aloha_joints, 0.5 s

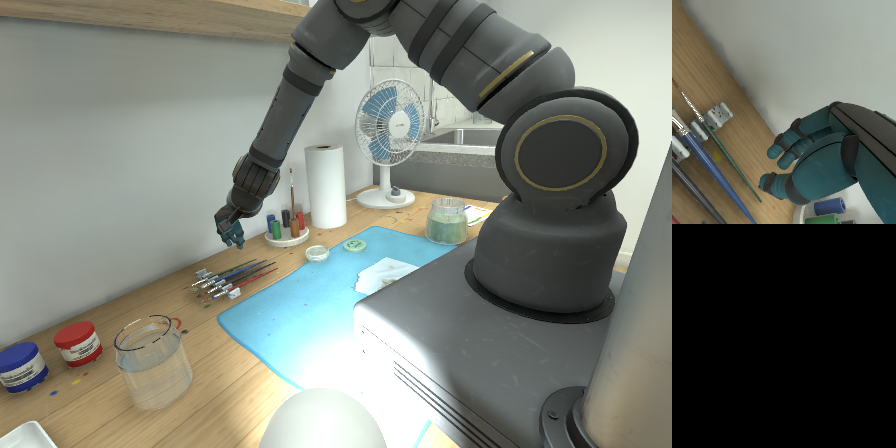R joints -17 42 9 102 58 -20 -62, 572 188 844, 21 -12 -97, 95 27 17, 13, tips 13 27 105, 20 52 105, 6 52 105. Torso joints 546. Base. Camera -58 366 1128, 75 -54 -39, -60 -80 -6
[-0.291, 0.734, 0.155, 1.776, 1.017, -0.355, -1.085, 0.16, 0.013, 0.027, 0.105, 0.020, 0.052, 0.105, 0.006, 0.052, 0.105, 0.546, 0.000, 0.000, 0.000]

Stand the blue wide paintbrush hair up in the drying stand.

[-0.172, 0.806, 0.236, 1.701, 0.986, -0.178, -0.968, 0.17, 0.013, 0.027, 0.105, 0.020, 0.052, 0.105, 0.006, 0.052, 0.105, 0.546, 0.000, 0.000, 0.000]
